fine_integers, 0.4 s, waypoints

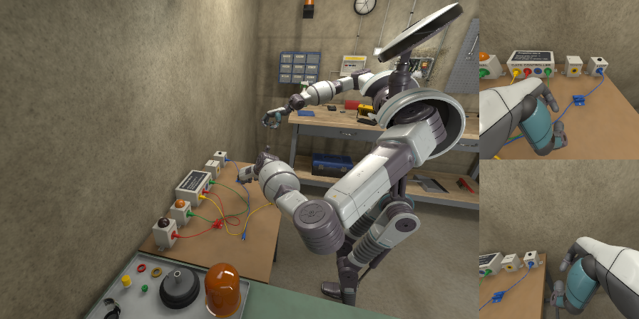R 604 -401 216, 22 61 -77, 94 -35 -1, 12, tips 24 36 133, 26 81 135, 9 54 93. L 613 29 82, -9 -55 -83, -97 -12 19, 11, tips 24 -36 133, 26 -81 135, 9 -54 93. Base. Camera 388 1070 803, 24 -84 -49, -96 -27 -1
60427,-40149,21607,-21616,-14944,-7802,1150,2447,3560,13331,2589,8099,13514,885,5400,9280,61307,2855,8193,19992,-16633,3988,1141,2407,-3574,13309,2613,-8111,13532,861,-5397,9296,0,0,0

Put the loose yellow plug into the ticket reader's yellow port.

60429,-40162,21588,-21600,-14945,-7799,1162,2453,3566,13332,2595,8144,13498,886,5403,9292,56221,10337,5797,15525,-20929,3261,1167,2414,-3580,13309,2615,-8114,13528,862,-5399,9309,-3,-6,-1
